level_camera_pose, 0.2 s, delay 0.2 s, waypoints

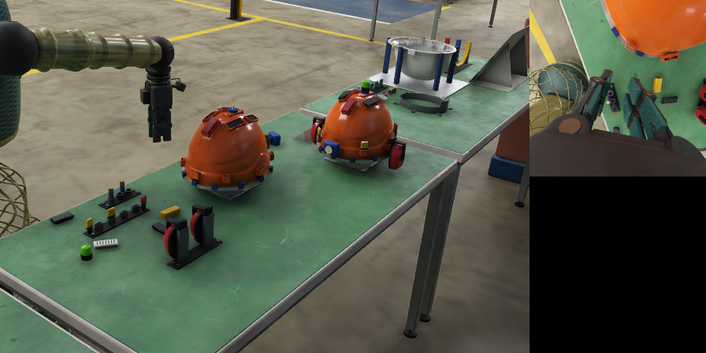R -259 691 1693, 0 100 0, 42 0 -91, 29. Base. Camera 875, 2 43 90, 100 -5 0
R435673673500600500542500409029 B500500500

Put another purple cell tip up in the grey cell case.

R416690667500600500579500439029
